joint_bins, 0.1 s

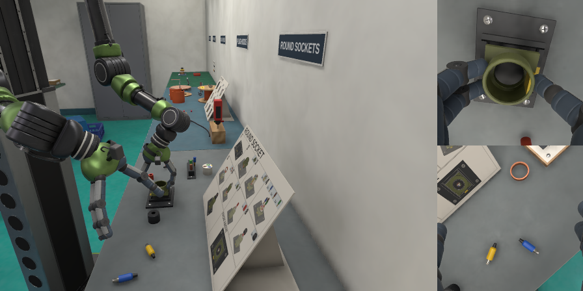R joints 26 -13 105 51 -72 62, 490 -308 200, 55 -12 -83, -30 -95 -7, 126, tips 0 -75 146, 12 74 147, -12 74 147. L joints -23 4 69 31 -100 42, 376 29 55, 3 -7 -100, -92 -39 0, 42, tips 0 29 145, 12 -30 147, -12 -30 146. Torso joints 841. Base. Camera 777 -728 531, -23 90 -37, 97 24 0

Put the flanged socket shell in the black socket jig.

128 128 128 128 128 128 255 128 128 128 128 128 128 128 128 128 128 127 128 128 131 128 55 128 128 128 128 128 128 128 128 128 128 128 128 128
